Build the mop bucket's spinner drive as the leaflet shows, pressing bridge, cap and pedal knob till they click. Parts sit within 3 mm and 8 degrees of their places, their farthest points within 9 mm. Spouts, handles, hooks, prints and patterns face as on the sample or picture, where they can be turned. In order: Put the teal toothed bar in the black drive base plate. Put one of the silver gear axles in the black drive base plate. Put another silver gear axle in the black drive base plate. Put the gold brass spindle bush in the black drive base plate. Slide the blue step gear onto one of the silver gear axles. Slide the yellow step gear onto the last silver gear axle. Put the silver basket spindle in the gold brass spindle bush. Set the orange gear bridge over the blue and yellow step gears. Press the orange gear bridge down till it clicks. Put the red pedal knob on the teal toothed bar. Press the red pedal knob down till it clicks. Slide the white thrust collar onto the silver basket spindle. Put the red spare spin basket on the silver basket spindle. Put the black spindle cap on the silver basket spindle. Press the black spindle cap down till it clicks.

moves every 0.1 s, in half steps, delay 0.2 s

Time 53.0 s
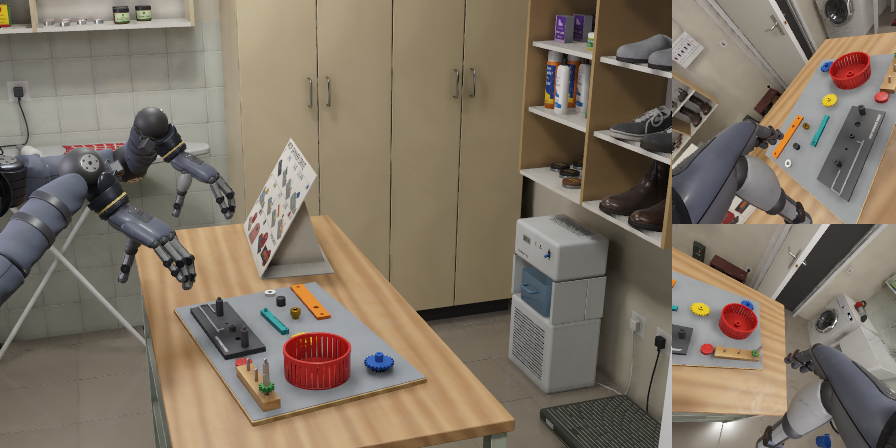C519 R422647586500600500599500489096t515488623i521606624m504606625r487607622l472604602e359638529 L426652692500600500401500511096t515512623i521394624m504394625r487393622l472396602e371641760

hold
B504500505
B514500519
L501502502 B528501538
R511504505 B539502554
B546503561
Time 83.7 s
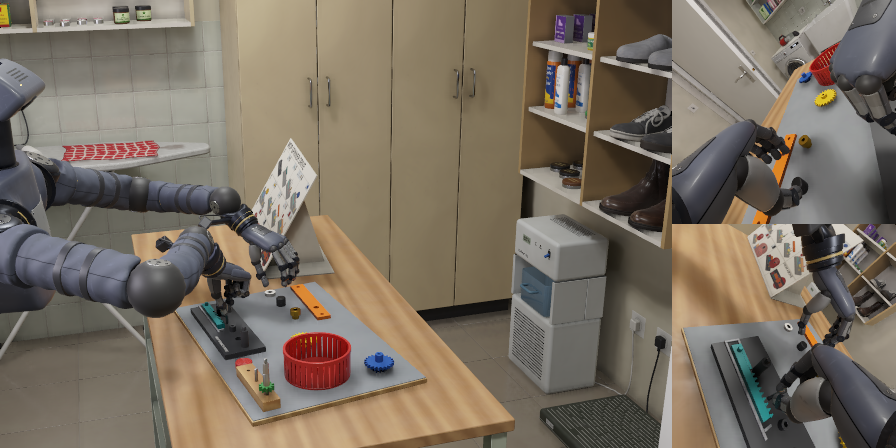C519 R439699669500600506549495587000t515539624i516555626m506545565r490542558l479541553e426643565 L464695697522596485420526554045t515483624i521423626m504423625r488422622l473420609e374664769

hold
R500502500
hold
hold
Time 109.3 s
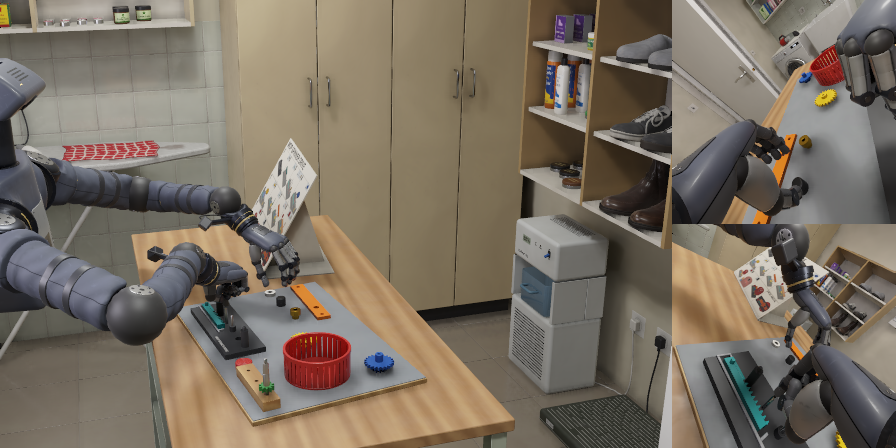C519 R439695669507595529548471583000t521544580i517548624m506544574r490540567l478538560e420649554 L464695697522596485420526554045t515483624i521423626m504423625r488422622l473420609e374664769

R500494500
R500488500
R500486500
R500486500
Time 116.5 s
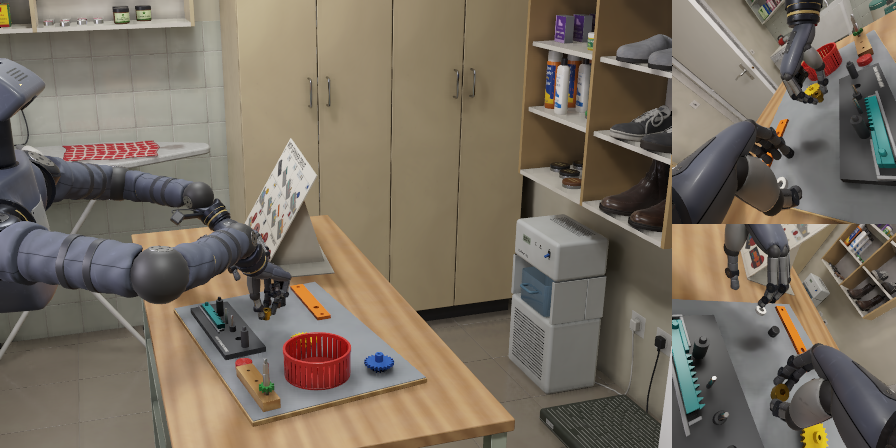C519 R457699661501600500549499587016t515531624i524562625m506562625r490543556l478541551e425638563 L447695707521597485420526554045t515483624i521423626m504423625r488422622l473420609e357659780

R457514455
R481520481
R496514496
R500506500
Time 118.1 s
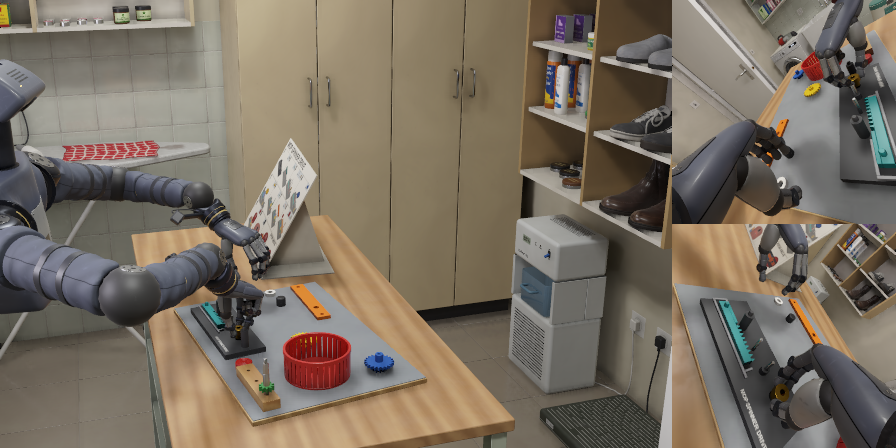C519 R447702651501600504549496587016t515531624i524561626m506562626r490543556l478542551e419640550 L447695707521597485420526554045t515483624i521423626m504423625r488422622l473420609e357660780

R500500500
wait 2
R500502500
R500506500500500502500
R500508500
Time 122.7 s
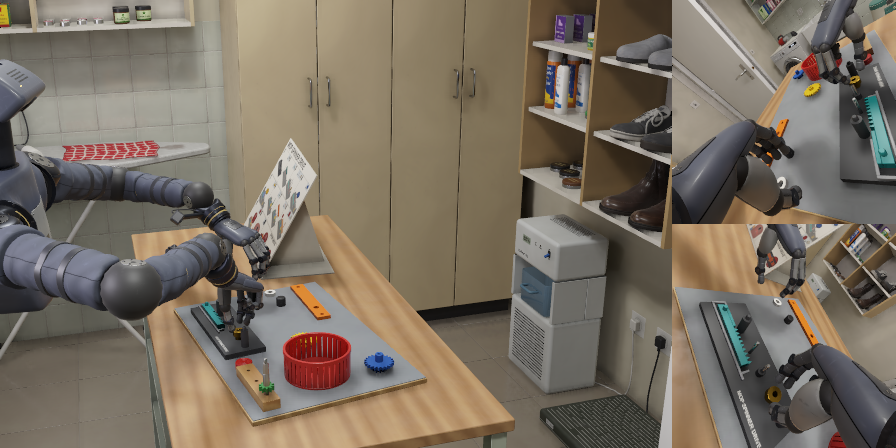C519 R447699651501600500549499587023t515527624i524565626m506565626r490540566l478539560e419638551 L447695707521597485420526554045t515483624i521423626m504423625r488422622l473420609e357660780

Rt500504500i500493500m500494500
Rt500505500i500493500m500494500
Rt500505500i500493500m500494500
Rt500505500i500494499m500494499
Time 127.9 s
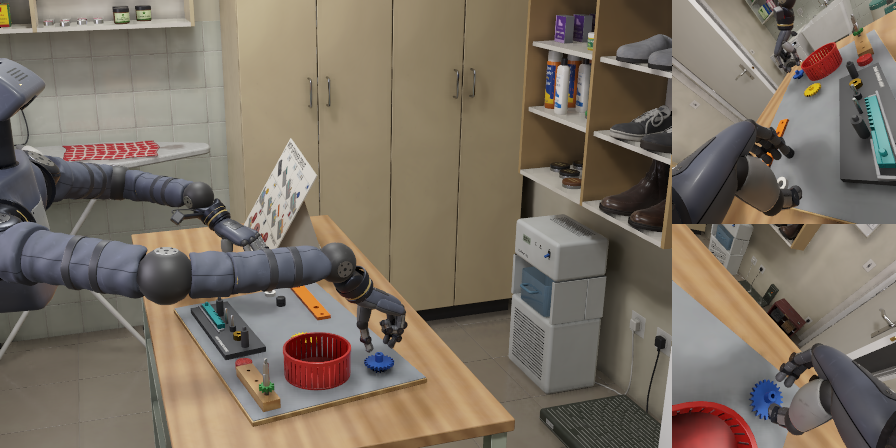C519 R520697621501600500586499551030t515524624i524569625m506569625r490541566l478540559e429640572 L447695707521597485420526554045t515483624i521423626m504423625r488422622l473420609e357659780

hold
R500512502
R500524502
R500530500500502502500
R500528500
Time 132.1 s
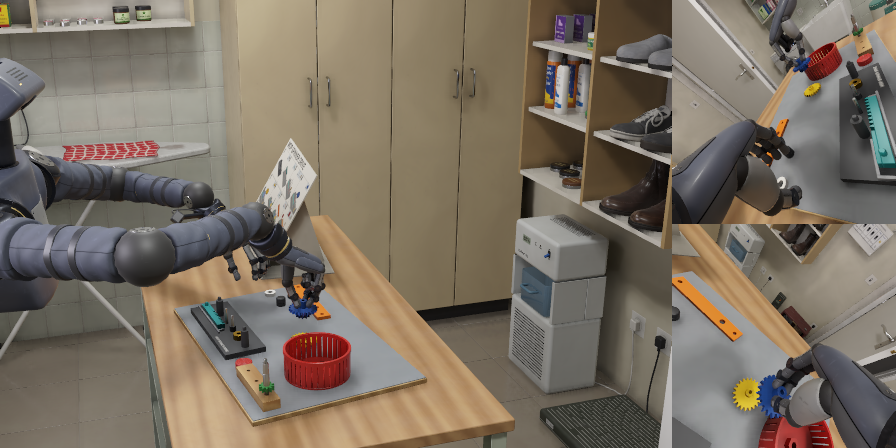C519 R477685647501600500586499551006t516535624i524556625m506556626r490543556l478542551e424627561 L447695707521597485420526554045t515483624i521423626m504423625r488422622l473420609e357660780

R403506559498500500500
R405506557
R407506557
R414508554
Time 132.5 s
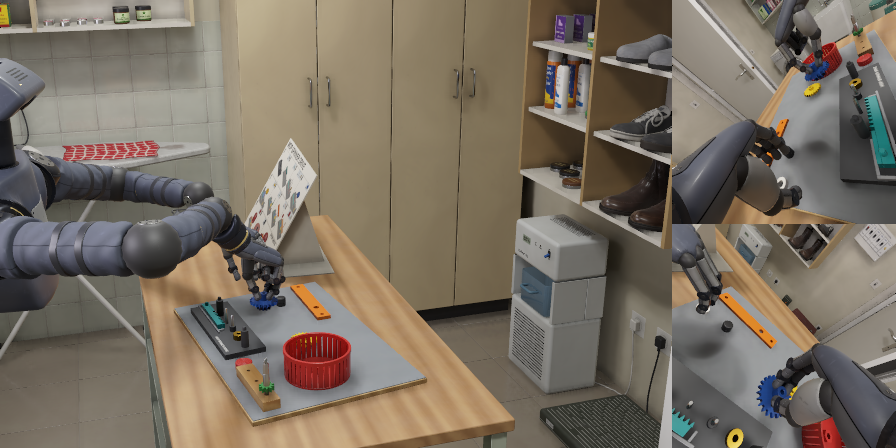C519 R456686660502600499586499551006t516535624i524556625m506556626r490543556l478542551e427626569 L447695707521597485420526554045t515483624i521423626m504423625r488422622l473420609e357660780

R439516537e513502545
R468522520e506502527
R490516505t500511496e503508510
Rt499509497i498495498m500494497e500502500
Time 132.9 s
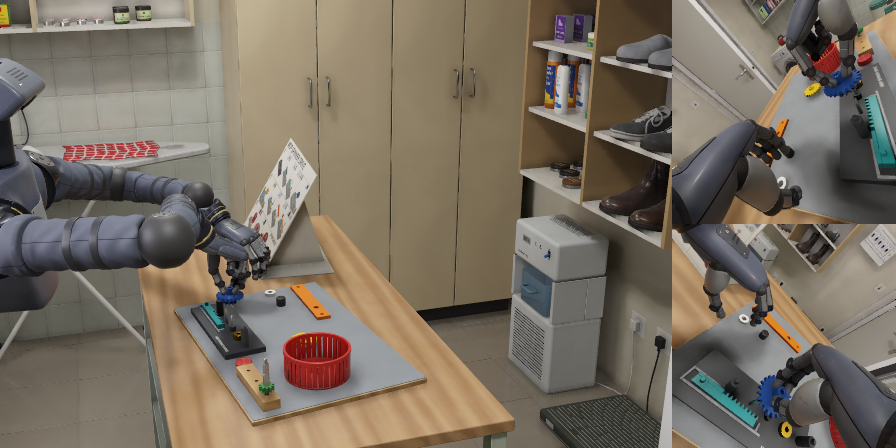C519 R440688670502600499586499551006t516535624i524556625m506556626r490543556l478542551e430626578 L447695707521597485420526554045t515483624i521423626m504423625r488422622l473420609e357660780

hold
Ri499496499
hold
hold
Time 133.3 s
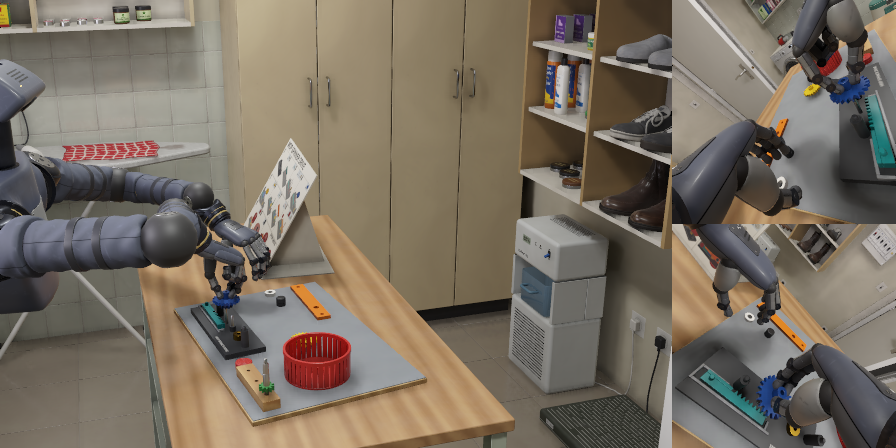C519 R439690670501600499586499551007t516534624i523556625m506555626r490543556l478542551e430627578 L447695707521597485420526554045t515483624i521423626m504423625r488422622l473420609e357660780

hold
R498504498500500496500
R496508498503500492500
R496510500
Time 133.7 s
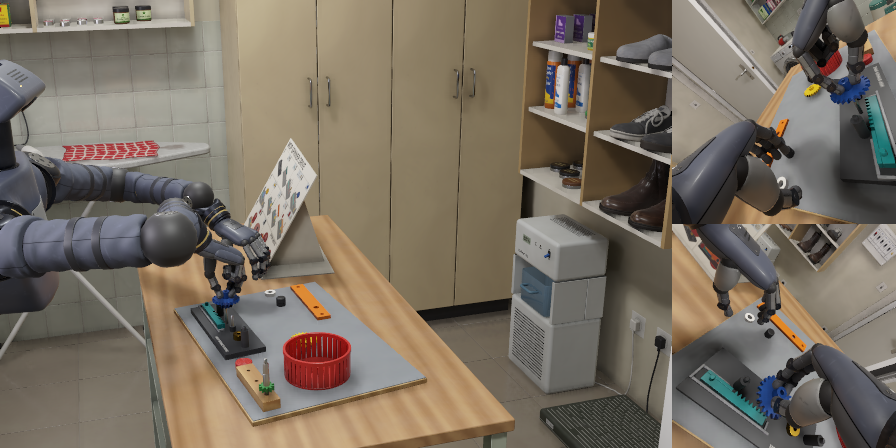C519 R439690670503600499586498551007t516534624i524556625m506555626r490543556l478542551e430627578 L447695707521597485420526554045t515483624i521423626m504423625r488422622l473420609e357660780

R498508500
R500506500
hold
hold
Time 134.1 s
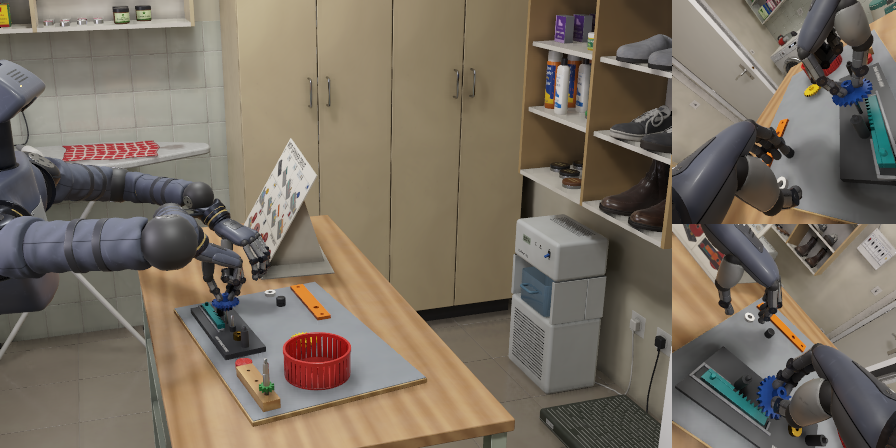C519 R439692670505600500586496551007t516534624i524556625m506555626r490543556l478542551e430628578 L447695707521597485420526554045t515483624i521423626m504423625r488422622l473420609e357660780

hold
R500508500
R500518498
R500524498
R500522500
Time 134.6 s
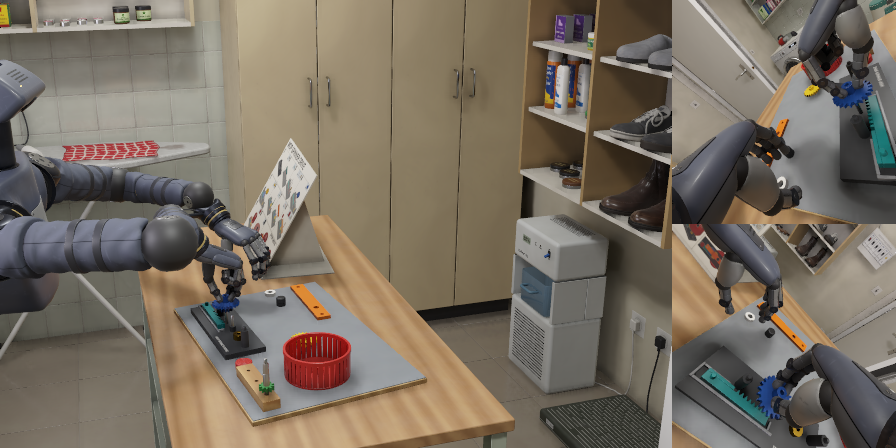C519 R439693670505600500586496551007t516534624i524556625m506555626r490543556l478542551e430629579 L447695707521597485420526554045t515483624i521423626m504423625r488422622l473420609e357660780

R500518500
R500512500
R500508500
hold
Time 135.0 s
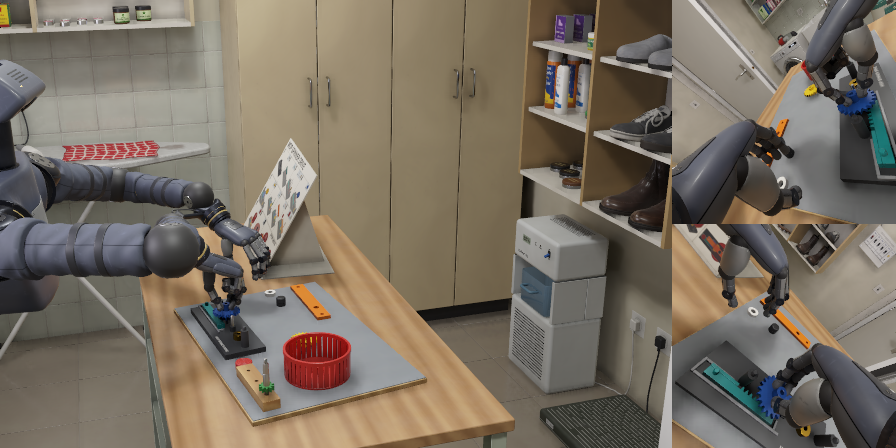C519 R439697670505600500586496551007t516534624i524556625m506555626r490543556l478542551e430632579 L447695707521597485420526554045t515483624i521423626m504423625r488422622l473420609e357660780

hold
hold
R498506500
R500512500
hold
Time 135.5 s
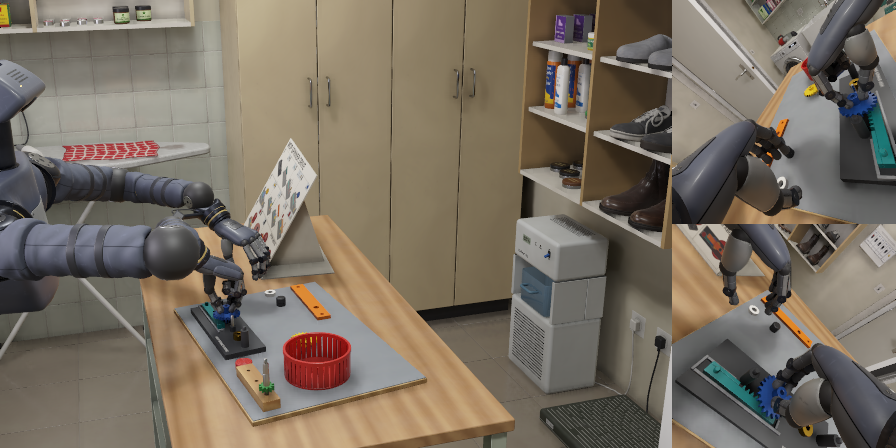C519 R439699670505600500586496551007t516534624i524556625m506555626r490543556l478542551e430633579 L447695707521597485420526554045t515483624i521423626m504423625r488422622l473420609e357660780

R500502500
hold
hold
Rt500505499i499498499m500497499
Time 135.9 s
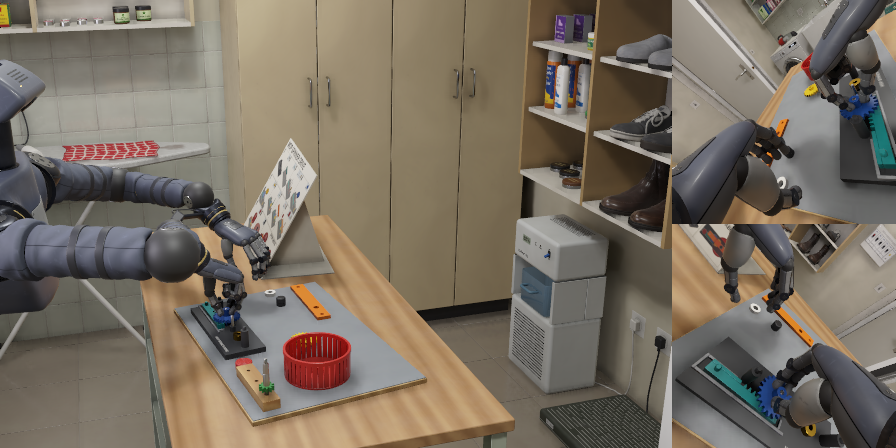C519 R439700670505600500586496551007t516534624i524556625m506555626r490543556l478542551e430634579 L447695707521597485420526554045t515483624i521423626m504423625r488422622l473420609e357660780

Rt500499500i500499500m500499500
Rt500499500i500502500m500502500
Rt500498500i500503500m500503500
Rt500497500i500504500m500504500
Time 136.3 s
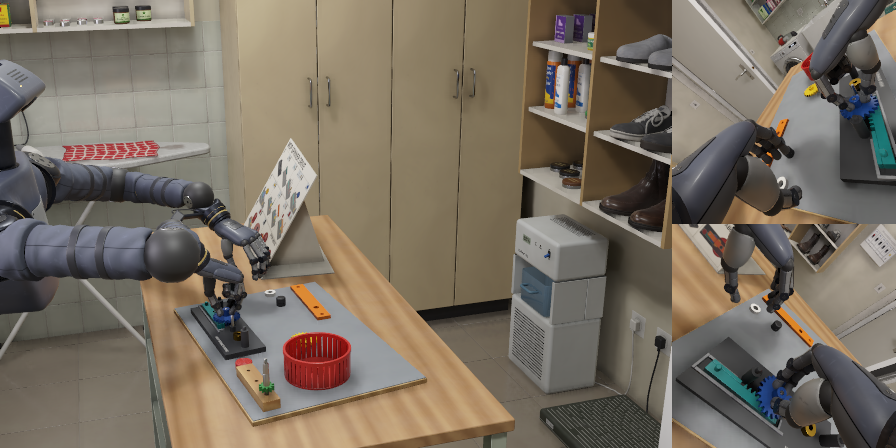C519 R439700670505600500586496551009t516532624i524557625m506556626r490543556l478542551e430634579 L447695707521597485420526554045t515483624i521423626m504423625r488422622l473420609e357660780

Rt500493500i500509500m500510500r500499502l500499501
Rt500492500i500507500r500498506l501498505
Rt499493500m500506499r500498506l500499503
Rt499495500r500498504l501499505
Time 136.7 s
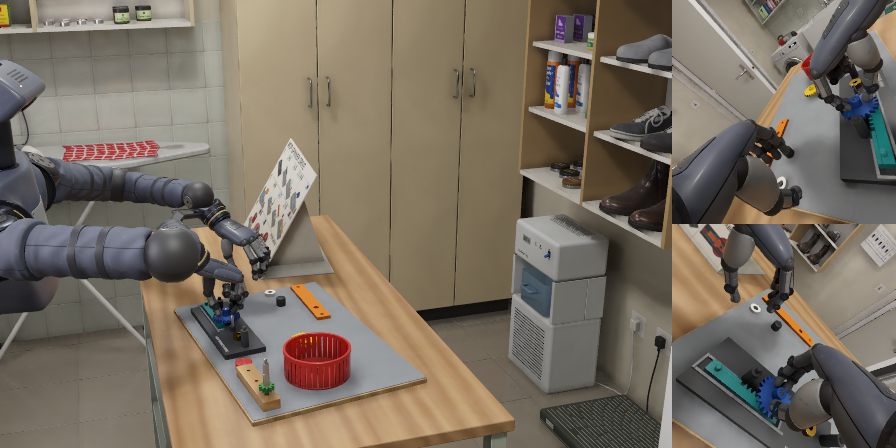C519 R439700670505600500586496551023t516527624i524565625m506565626r490541558l478541553e430634579 L447695707521597485420526554045t515483624i521423626m504423625r488422622l473420609e357660780

Rt499500500r500500504l500499504
Rt500502500
Rt500503500r500501503l500499502
Rm500499500r500500502
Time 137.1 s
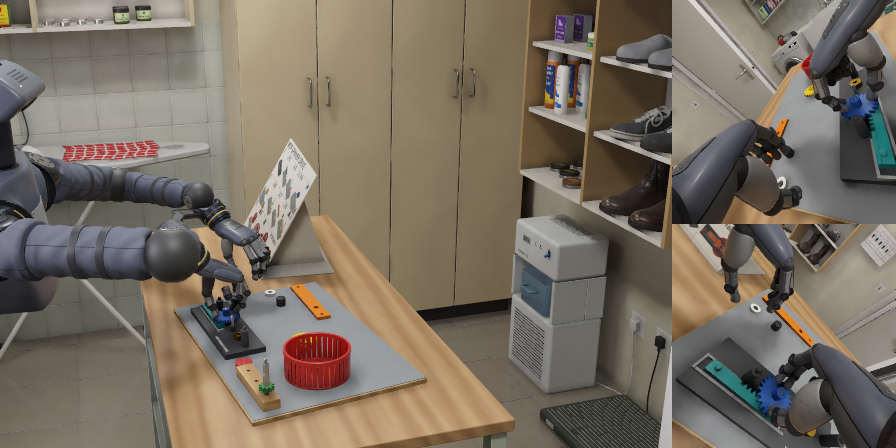C519 R439700670505600500586496551028t515524624i524566625m506567625r490540564l478539558e430634579 L447695707521597485420526554045t515483624i521423626m504423625r488422622l473420609e357660780

Rt500502500l501500501
hold
R500492500
R500478500
R508466495t500501500
R525458488e493466481
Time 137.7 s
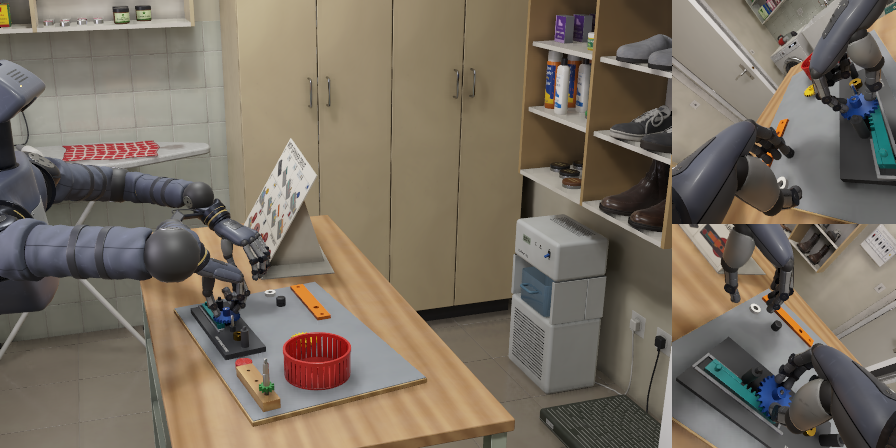C519 R439698670505600500586496551024t515526624i524566625m506566625r490540566l479539559e430633579 L447695707521597485420526554045t515483624i521423626m504423625r488422622l473420609e357660780

R548468478500500502500t500492500i500509500m500509500
R569492467t500483500i500517500m500518500
R583510460500500502500t500478500i500523500m500523500
R588518457500500504500
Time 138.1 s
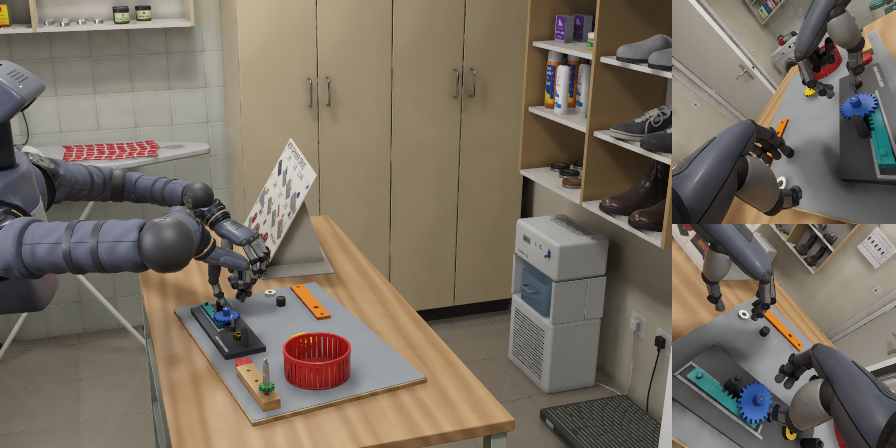C519 R448692665504600500586497551039t515520625i524574625m506574625r490540566l479539559e428628573 L447695707521597485420526554045t515483624i521423626m504423625r488422622l473420609e357661780

R587518459e492506473
R587518461500500502500e494502479
R585518460
R583518460500500502500
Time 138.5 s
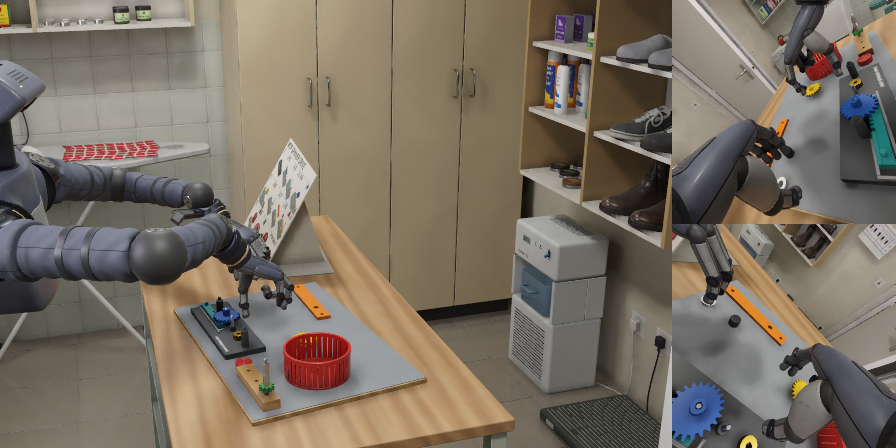C519 R465695657502600500586499551071t515504625i524590625m506590625r490540566l479539559e427630567 L447695707521597485420526554045t515483624i521423626m504423625r488422622l473420609e357660780

R567516469
R540518481
R515516491
hold
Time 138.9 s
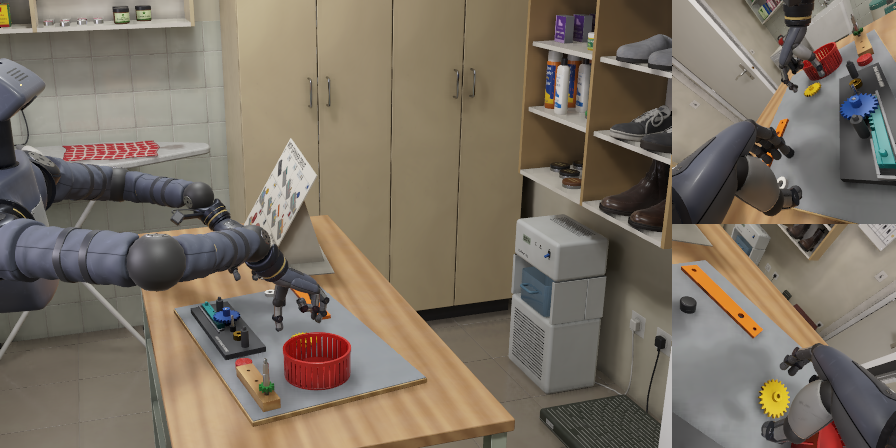C519 R482700650500600499586500551072t515504624i524591625m506590625r490540566l479539559e427633566 L447695707521597485420526554045t515483624i521423626m504423625r488422622l473420609e357660780

R500502500
hold
hold
hold
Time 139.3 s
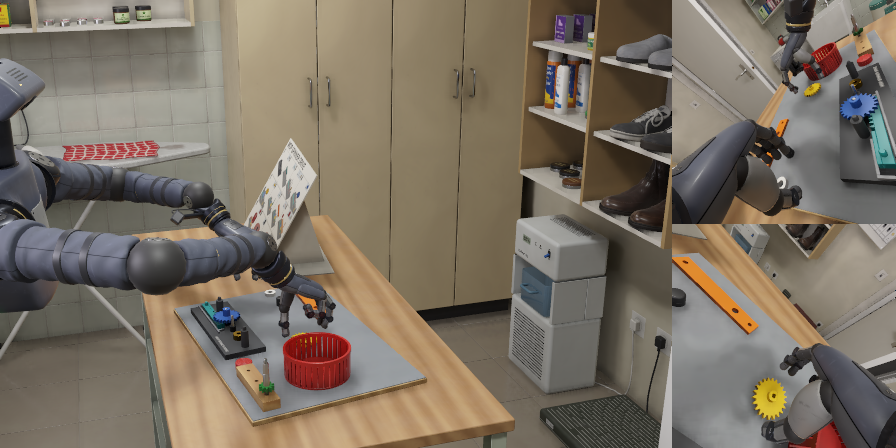C519 R482701649501600499586500551072t515504624i524591625m506590625r490540566l479539559e427634566 L447695707521597485420526554045t515483624i521423626m504423625r488422622l473420609e357660780

R498510500502500502500
R498522500
R500530500
R500528500
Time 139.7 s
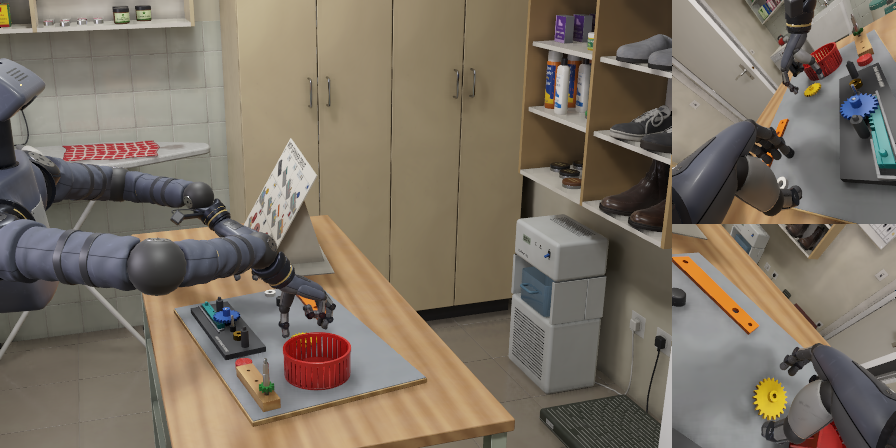C519 R482703649500600500586500551072t515504624i524591625m506590625r490540566l479539559e427635566 L447695707521597485420526554045t515483624i521423626m504423625r488422622l473420609e357660780

R500516500
hold
hold
Rt500504500i500496500m500496500
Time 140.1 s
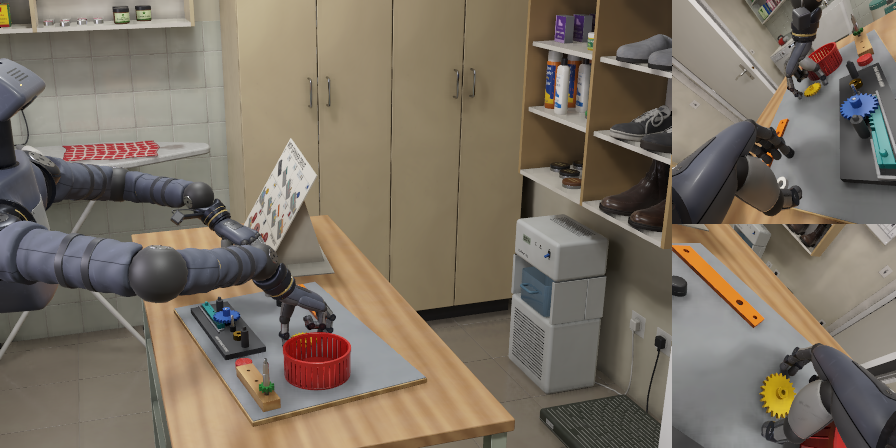C519 R482707649500600500586500551072t515504624i524591625m506590625r490540566l479539559e427637567 L447695707521597485420526554045t515483624i521423626m504423625r488422622l473420609e357660780

Rt500505500i500495500m500495500
Rt500505500i500495500m500495500
Rt500504500i500495500m500495500
Rt500504500i500495500m500495500
Rt500504500i500495500m500495500
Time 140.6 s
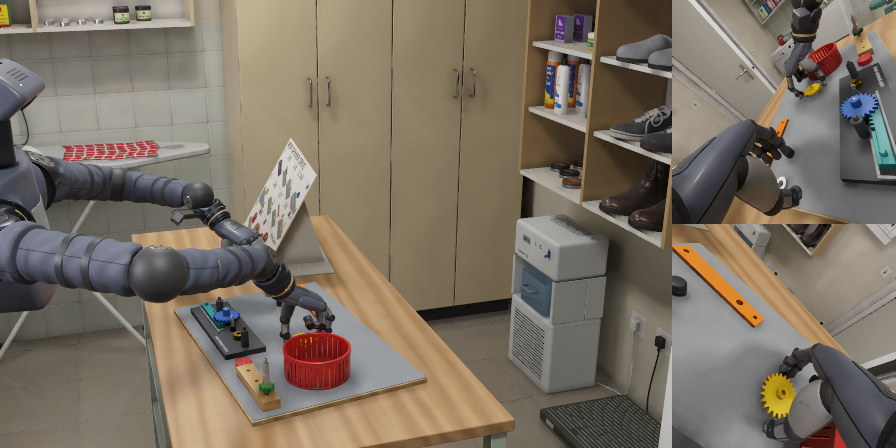C519 R482707649500600500586500551062t515508624i524586625m506586625r490540566l479539559e427637567 L447695707521597485420526554045t515483624i521423626m504423625r488422622l473420609e357660780

Rt500504500i500495500m500495500
Rt500499500i500495500m500500501
Rt500504500i500499500m500499500
Rt501510499i499497500m500497499r500500498l500500498
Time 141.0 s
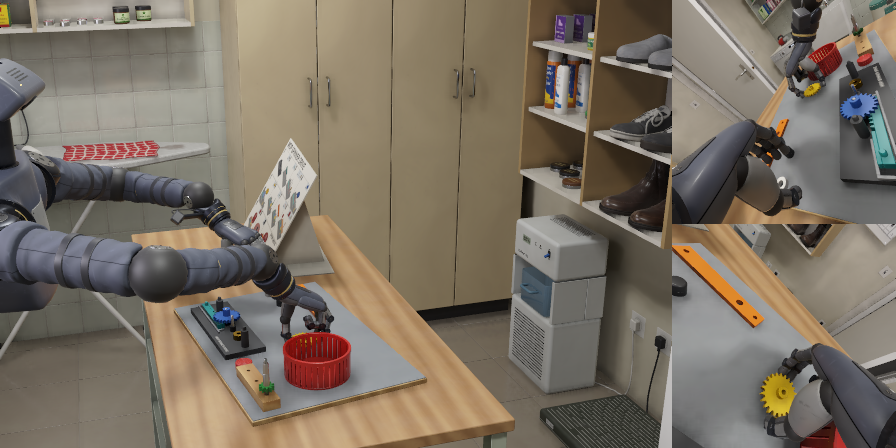C519 R482707649500600500586500551055t515510624i524580625m506581625r490540566l479539559e427637567 L447695707521597485420526554045t515483624i521423626m504423625r488422622l473420609e357660780

Rt501517498i499495499m500493498r500500497
Ri499494499l501500497
Rt501515499i499491499m500491499r500500497
Rr500500497l501501498
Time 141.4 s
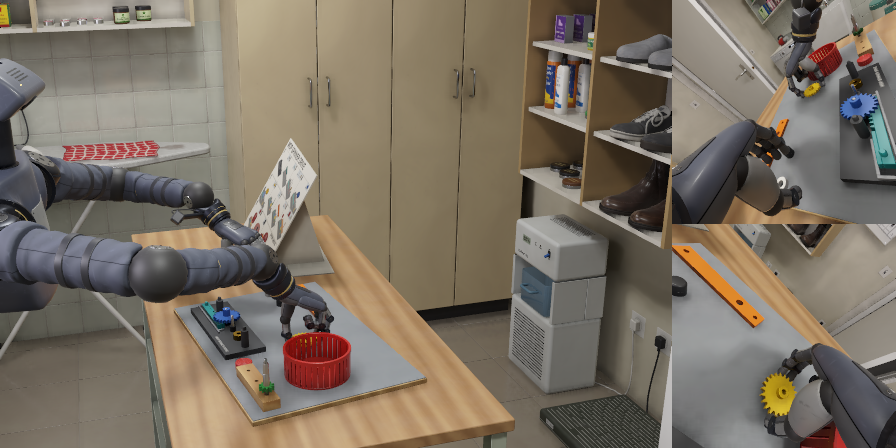C519 R482707649500600500586500551052t515513624i524580625m506580625r490540564l479539558e427637567 L447695707521597485420526554045t515483624i521423626m504423625r488422622l473420609e357660780

Rl500500498
Rt501515498r500500497l500500498
hold
R498498500i499493499r500501497l500501498
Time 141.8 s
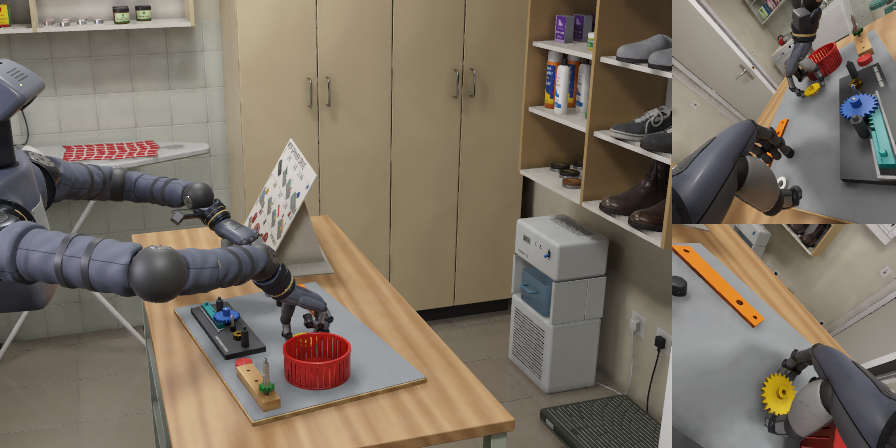C519 R482707649500600500586500551051t515513625i524579625m506579625r490540560l479539555e427637567 L447695707521597485420526554045t515483624i521423626m504423625r488422622l473420609e357660780

R490492503
R477484506500502500500e500486498
R455476513500506500500r500501498l500501498e498478496
R432470519500510500500
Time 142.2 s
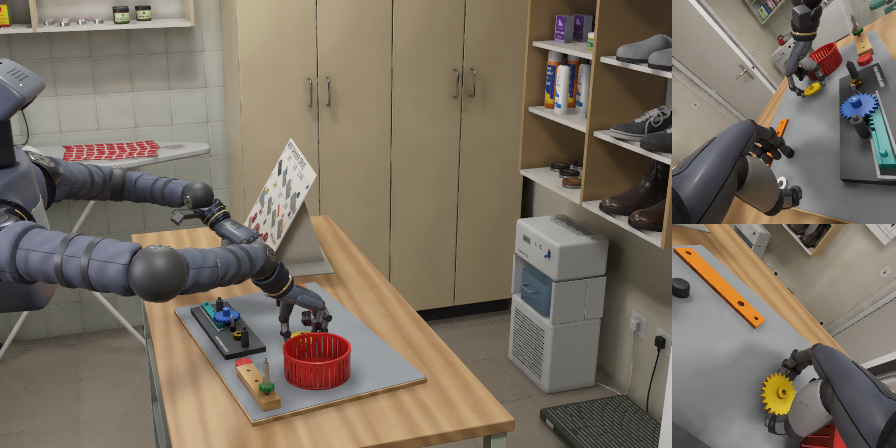C519 R480705650500600500586500551051t515513624i524579625m506579625r490541558l479540553e427636566 L447695707521597485420526554045t515483624i521423626m504423625r488422622l473420609e357660780

R420468522500510500500
R416468524500510500500r499501499
R416466524500512500500
R416466526500512500500e506480521
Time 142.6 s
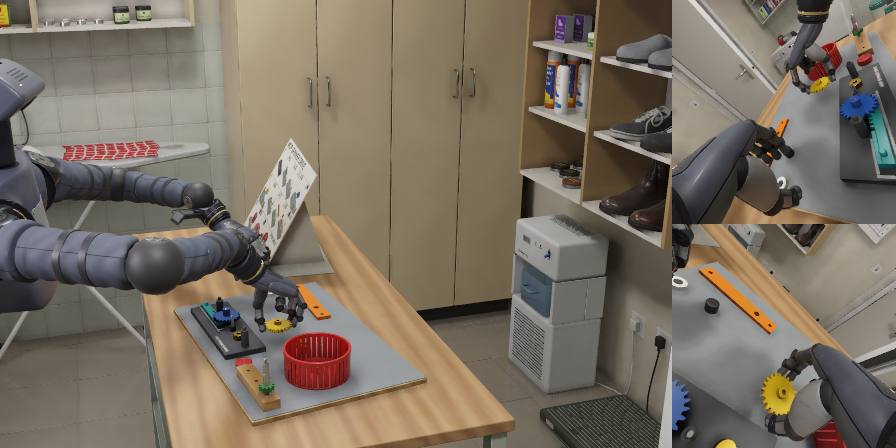C519 R464699655500600501590500544051t515513624i524579625m506579625r490542556l478541551e426633565 L447695707521597485420526554045t515483624i521423626m504423625r488422622l473420609e357660780

R420470524500510502500e508480529
R428476521498508502500e508482527
R453494512500506502500
R479512506
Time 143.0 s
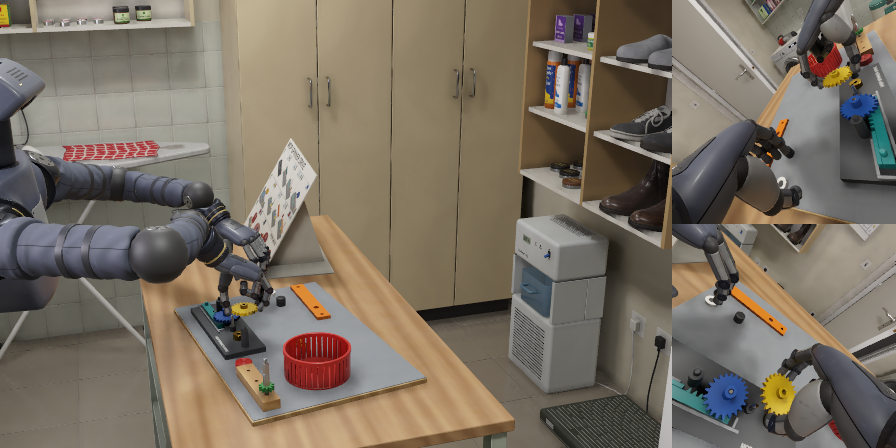C519 R446692660500600501593500537051t515513624i524579625m506579625r490542556l478541551e428629570 L447695707521597485420526554045t515483624i521423626m504423625r488422622l473420609e357660780

R496512502
hold
hold
R498500500
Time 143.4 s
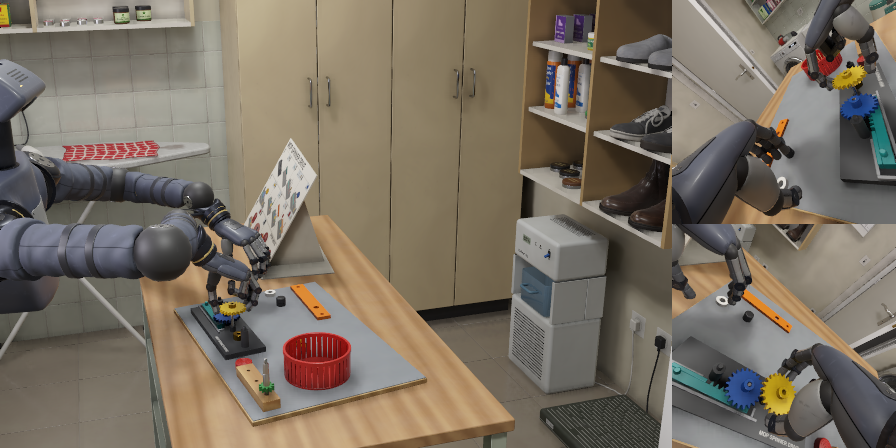C519 R444694660500600501594500535051t515513624i524579625m506579625r490542556l478541551e428630571 L447695707521597485420526554045t515483624i521423626m504423625r488422622l473420609e357660780

hold
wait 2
R500504500498500498500
R498508500496500498500
R498510502
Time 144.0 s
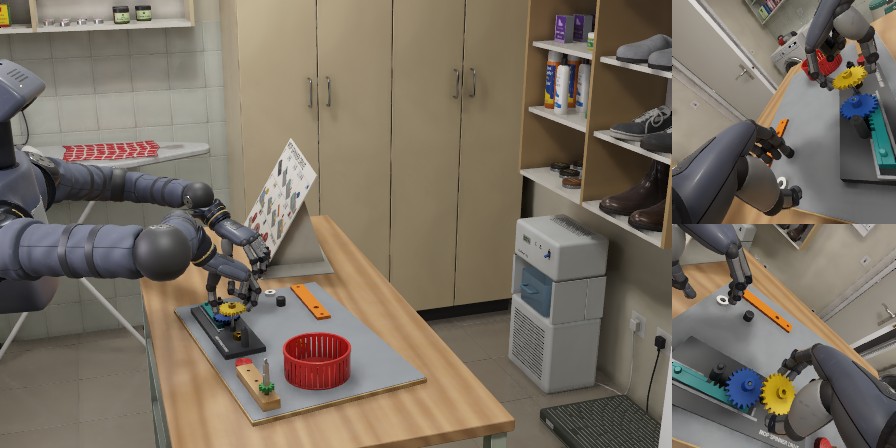C519 R444694660500600501593500535051t515513624i524579625m506579625r490542556l478541551e428630572 L447695707521597485420526554045t515483624i521423626m504423625r488422622l473420609e357660780

R500508500
hold
hold
R500500500
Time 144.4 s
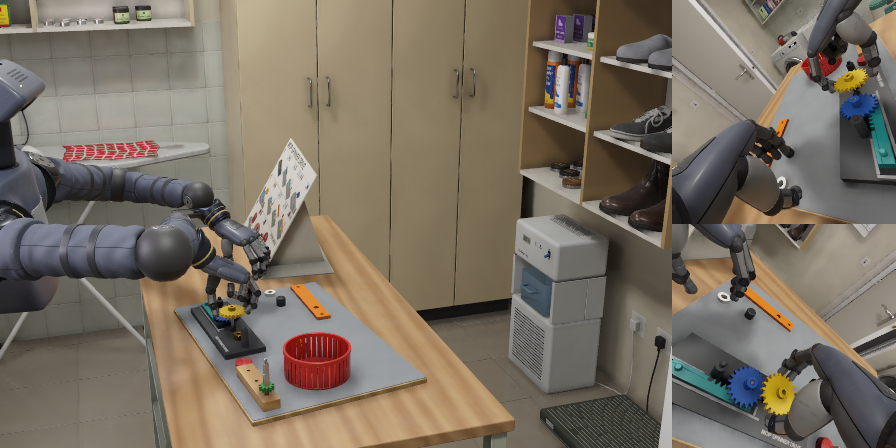C519 R443696660500600499593500536051t515513624i524579625m506579625r490542556l478541551e429631572 L447695707521597485420526554045t515483624i521423626m504423625r488422622l473420609e357660780

hold
hold
hold
R500510500
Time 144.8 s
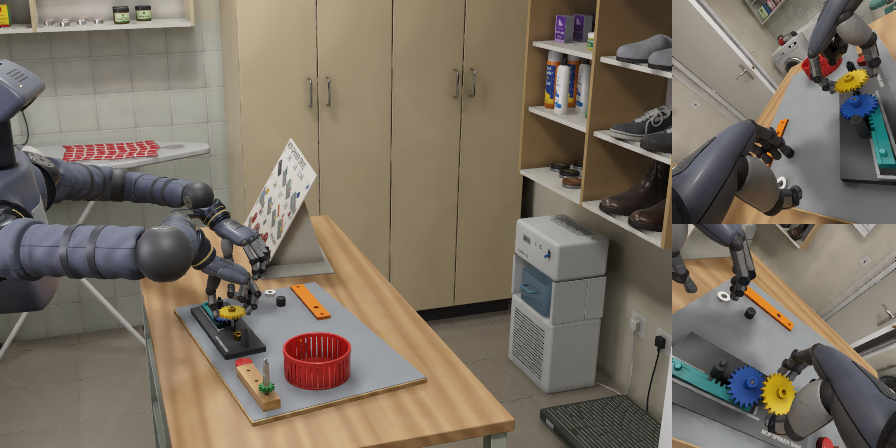C519 R443696660500600499593500535051t515513624i524579625m506579625r490542556l478541551e429631573 L447695707521597485420526554045t515483624i521423626m504423625r488422622l473420609e357660780

R500520500
R500522500
R500516500
R500508500
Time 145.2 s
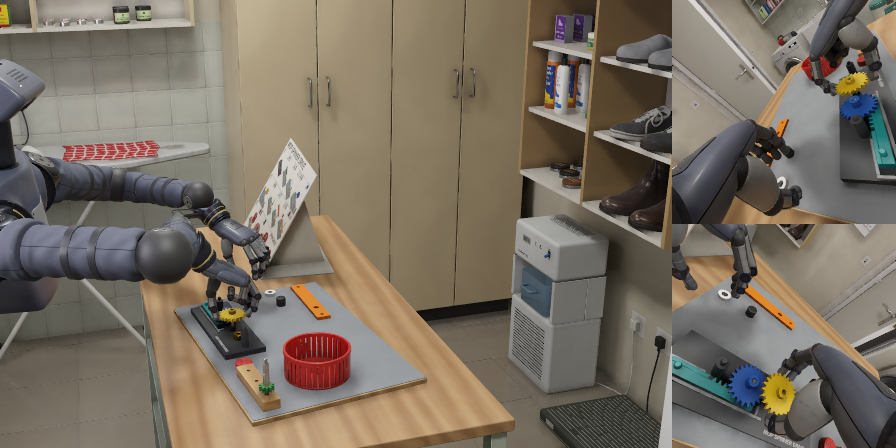C519 R443699660500600499593500536051t515513624i524579625m506579625r490542556l478541551e429633573 L447695707521597485420526554045t515483624i521423626m504423625r488422622l473420609e357660780

hold
hold
R500502500
R500504498
hold
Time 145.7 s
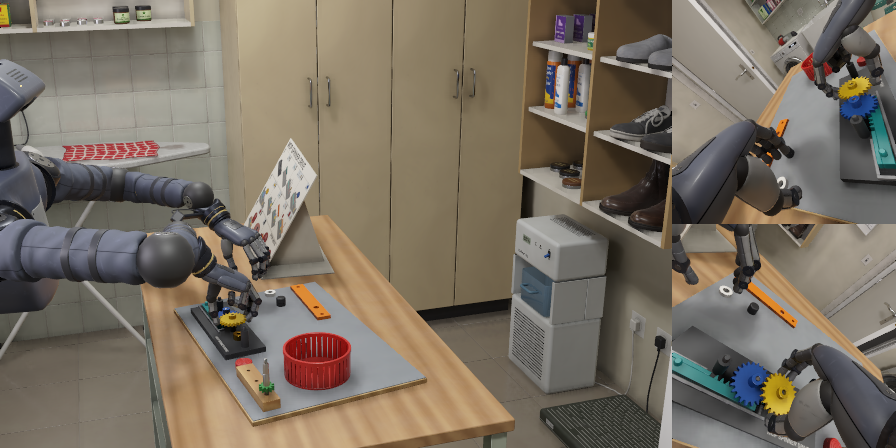C519 R443700660500600499593500536051t515513624i524579625m506579625r490542556l478541551e429634573 L447695707521597485420526554045t515483624i521423626m504423625r488422622l473420609e357660780

R500502500
hold
hold
hold
Rt500508499i499496500m500497499
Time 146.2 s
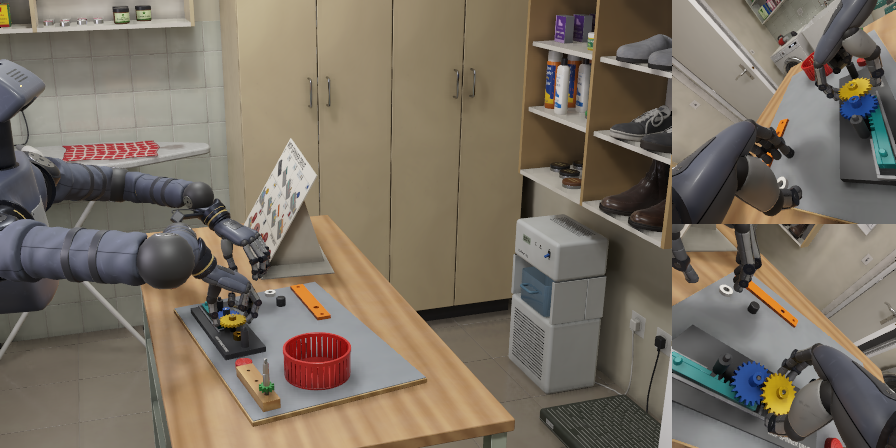C519 R443701660500600499593500535051t515513624i524579625m506579625r490542556l478541551e429634573 L447695707521597485420526554045t515483624i521423626m504423625r488422622l473420609e357660780

Rt500499500i500499500m500499500
Rt500499500i500502500m500502500
Rt500498500i500503500m500503500
Rt500497500i500504500m500504500
Rt500493500i500507500m500508500r500499502l500499501
Rt500494500i500506500m500506500r500498506l501497503
